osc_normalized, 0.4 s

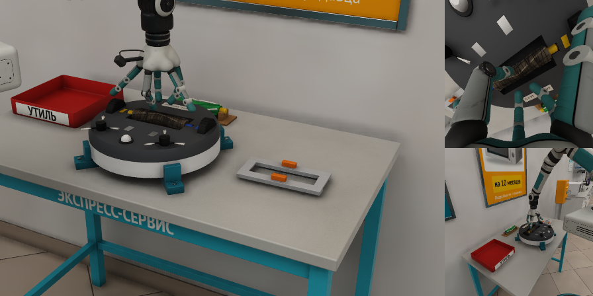R 579 8 983, -1 0 -100, 95 32 -1, 42, tips 0 -29 147, 113 -37 129, 17 24 147, -17 23 147, -113 -37 129. Base. Camera -336 -1115 1561, 64 63 -44, 71 -71 1

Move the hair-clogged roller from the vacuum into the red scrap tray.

[0.003, 0.002, -0.187, 0.000, 0.000, 0.000, 0.47, 0.000, 0.000, 0.000, 0.000, 0.000, 0.000, 0.000, 0.000, 0.000, 0.000, 0.000, 0.000, 0.000, 0.000, 0.000, 0.000, 0.000, 0.000]
